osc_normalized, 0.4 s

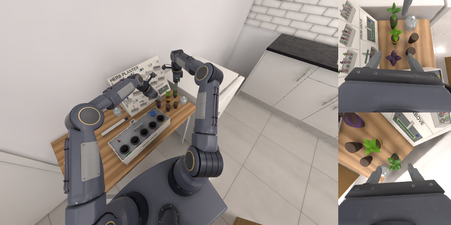R 604 -427 133, 0 0 -100, 86 -50 0, 74. L 572 -257 138, 7 -57 -82, -99 -11 0, 74. Base. Camera 38 -39 709, 51 -30 -81, -50 -86 0

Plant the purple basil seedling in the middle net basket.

[0.000, 0.000, 0.000, 0.000, 0.000, 0.000, -0.34, 0.011, 0.007, -0.196, 0.001, 0.002, 0.076, -0.35, 0.000, 0.000, 0.000]
